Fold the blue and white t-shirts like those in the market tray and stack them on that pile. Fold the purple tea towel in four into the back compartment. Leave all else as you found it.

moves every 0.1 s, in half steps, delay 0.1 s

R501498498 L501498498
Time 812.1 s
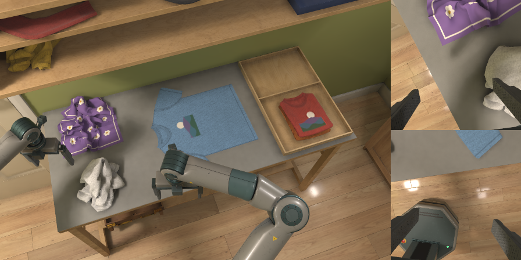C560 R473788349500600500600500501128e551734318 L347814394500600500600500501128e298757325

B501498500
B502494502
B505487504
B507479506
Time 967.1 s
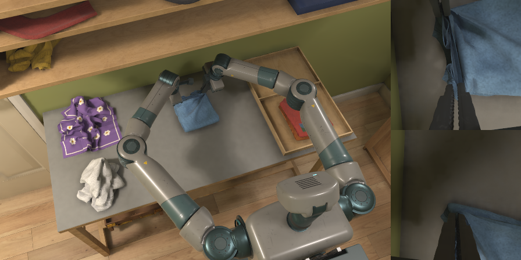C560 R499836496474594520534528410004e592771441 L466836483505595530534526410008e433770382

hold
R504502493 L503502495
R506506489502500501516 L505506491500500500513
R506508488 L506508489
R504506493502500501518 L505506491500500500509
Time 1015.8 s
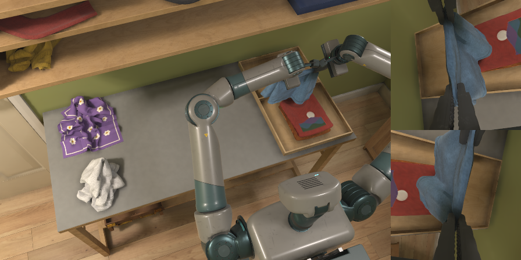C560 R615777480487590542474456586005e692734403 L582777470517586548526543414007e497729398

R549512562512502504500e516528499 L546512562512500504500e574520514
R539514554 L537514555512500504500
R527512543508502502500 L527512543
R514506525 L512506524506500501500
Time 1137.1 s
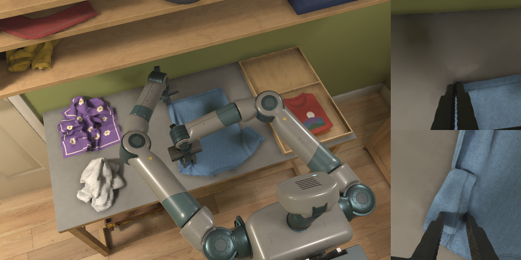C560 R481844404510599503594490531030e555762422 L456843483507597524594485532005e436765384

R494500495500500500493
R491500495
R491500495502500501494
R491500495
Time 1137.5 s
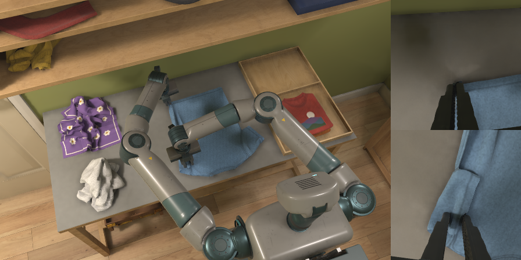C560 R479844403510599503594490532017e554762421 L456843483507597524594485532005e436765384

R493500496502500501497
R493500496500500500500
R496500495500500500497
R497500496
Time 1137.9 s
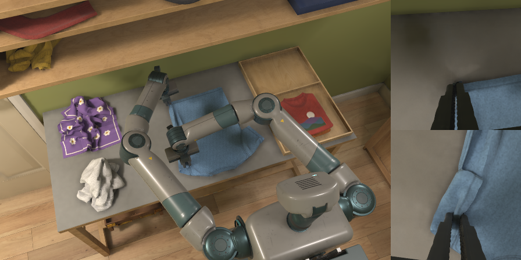C560 R478845403510599503594490532011e553762420 L456843483507597524594485532005e436765384

R499500497500500500494
R497500496500500500494
R495500497
hold
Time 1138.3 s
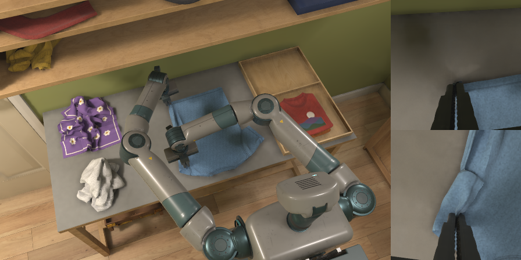C560 R477845403510599503594489532004e552762419 L456843483507597524594485532005e436765384

R497500496
R499500497500500500490
hold
hold
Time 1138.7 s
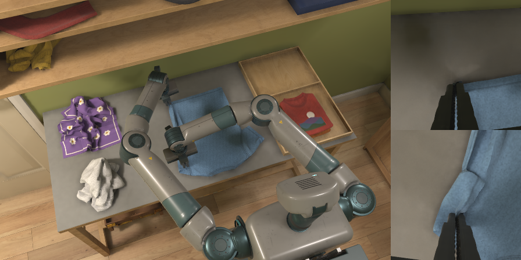C560 R477845402511599503594489532004e551763418 L456843483507597524594485532005e436765384

hold
R503492499500500504500
R504484502499500506500
R507470504498500508500
R511460506497500510500
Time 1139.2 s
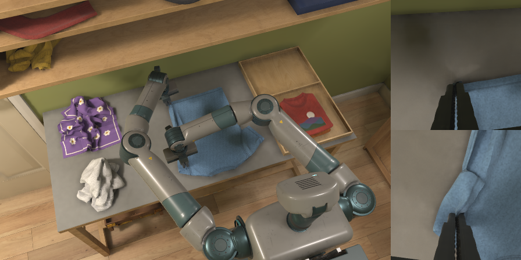C560 R476844403509600503594491532004e553762420 L456843483507597524594485532005e436765384

R512452506496500512500
R514452507495500513500
R512456506494500511500
R509466505495500509500
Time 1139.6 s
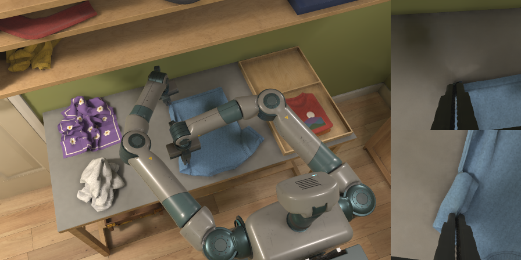C560 R478837404502600501595497532004e559758424 L456843483507597524594485532005e436765384

hold
hold
R503496499
hold
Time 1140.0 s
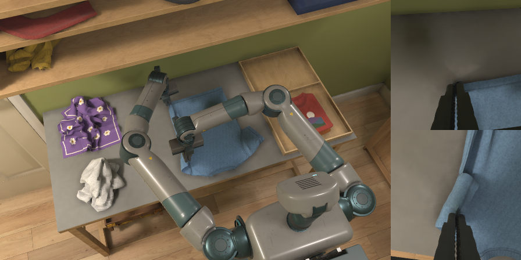C560 R479833404500600500595501532004e561757425 L456843483507597524594485532005e436765384

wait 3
R508488502501500503500 L505494498500500504500
R517478507499500506500 L509490500498500508500
R530464511496500512500 L514486503497500514500
R543456518494500515500e571478537 L520482506494500520500
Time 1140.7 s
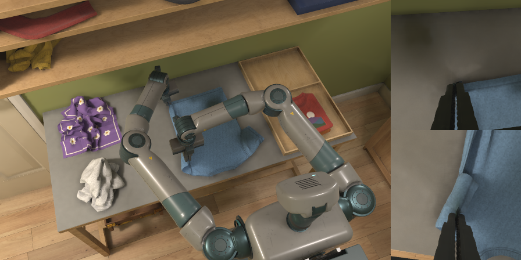C560 R480832405498600500595502532004e565755427 L457842484505597523594488532005e437764385

R551458520493500517500e584480542 L524482506493500521500
R554466521495500518500e586492542 L524484506494500524500
R557482521493500517500e590510544 L524488506494500524500
R559494521493500519500e594520544 L526490507493500526500
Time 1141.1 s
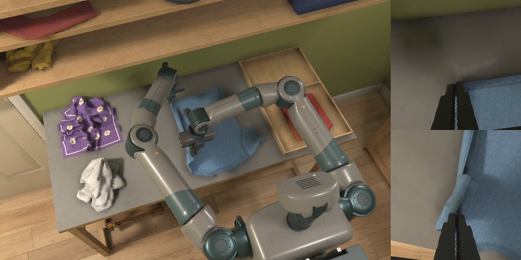C560 R487826408490599497594511532004e575752432 L460840485495598520595498532005e442761389

R563504522493500519500 L528490508492498523500
R565510522494500520500 L532492508492498523500
R565514522494500520500 L532492508492500523500
R563518522493500519500 L533494506492500523500
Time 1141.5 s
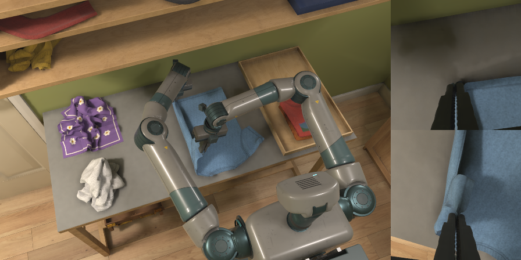C560 R497826412478597494592523531004e596756440 L464839486481597516594513532005e454758395

R560522520493500519500 L529496506492500523500
R558526519493500519500 L528498508494500524500e572502535
R554532517495500518500 L526504507492500523500
R553538516495500518500 L524506506494500524500
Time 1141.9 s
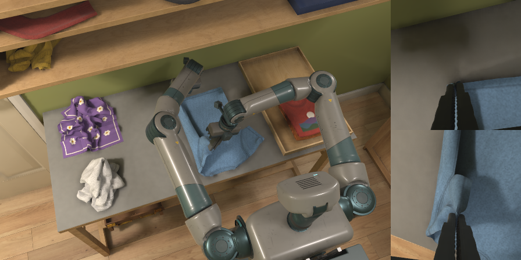C560 R507830416468594490589534530004e612764444 L469839487468594512591527531005e464758400

R549546514495500518500 L523510503492500523500
R545550514493500517500 L523512503493500521500
R536544512494498515500 L519512503495500518500
R528534508496500512500 L514510503497500514500
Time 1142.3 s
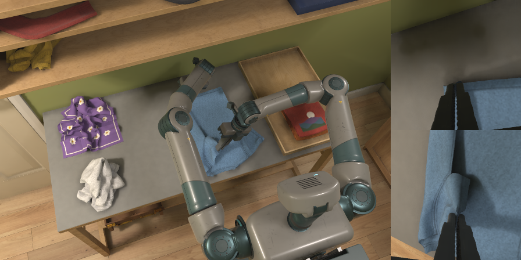C560 R515838418459590488586543529004e626774445 L472841489457590509587539530005e474760405

R516520504
hold
hold
hold
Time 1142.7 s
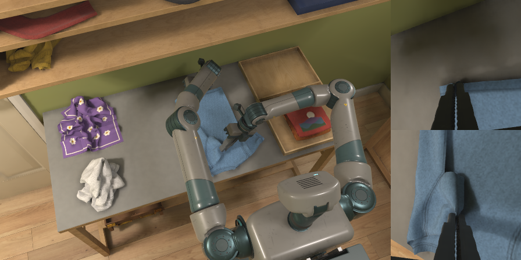C560 R518841419455588487584547529004e631777444 L474842489453588508585543530005e477761406

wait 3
R499498497
R496498498 L498498495
hold
hold
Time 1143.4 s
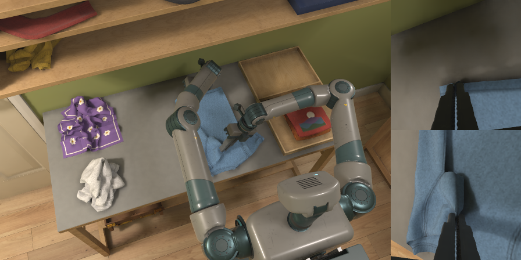C560 R517841419455588487584547529004e630777444 L474842489453588508585543530005e477761406

hold
hold
R501498498500500500510 L501498498500500500509
R501496498500500500520 L501496498500500500519
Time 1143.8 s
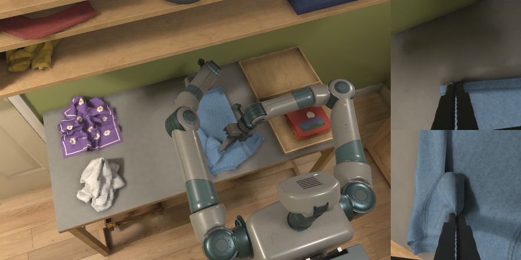C560 R517841419455588487584547529004e630777445 L474842489453588508585543530005e477761405

R503496499 L504496497
R503494499 L504494497
hold
hold
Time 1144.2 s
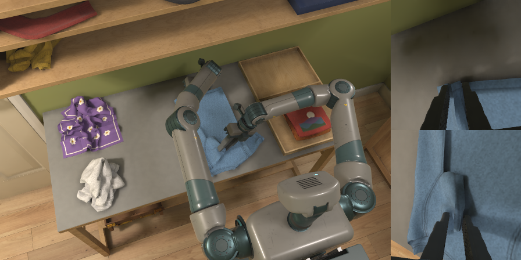C560 R518841419455588487584547529024e631777444 L474842489453588508585543529024e477761406

R511496501 L509494500
R524492506500500500503 L522490505500500500503
R552488513e556492493 L545486512
R573484520501500498505e574484489 L567484519501500498504
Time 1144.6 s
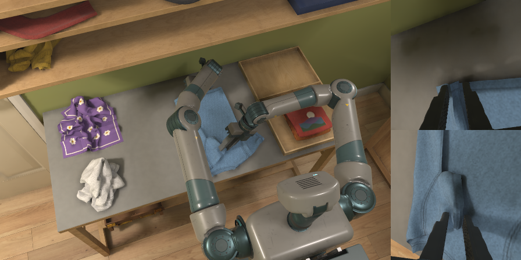C560 R519840420455588487584547529027e632776444 L476841489453588508585543529027e478761406

R585478526503500490500 L578478520505500491500e558506514
R585470528506498480504 L582474520508502484503e537494506
R579462530508498472500 L579466521512502477500e522486505
R575462530509498469500 L578468518511502474500e515490501
